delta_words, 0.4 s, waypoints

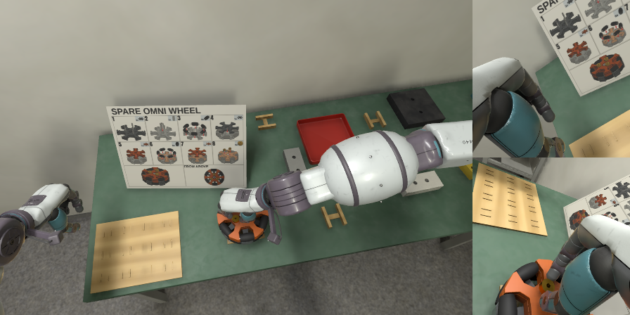R -24 800 273, -4 100 0, -94 -4 35, 8, tips 20 39 153, 24 79 155, 9 55 88. L -438 698 243, 0 100 0, 13 0 -99, 14, tips 21 -34 153, 23 -82 155, 8 -54 93. Base. Camera 1687, -3 86 51, 100 3 0

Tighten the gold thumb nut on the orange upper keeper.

R right 0 close 5t485505500i516496500m500500499 L right 0 open 1t500500500i500500500m500500500 B500500500
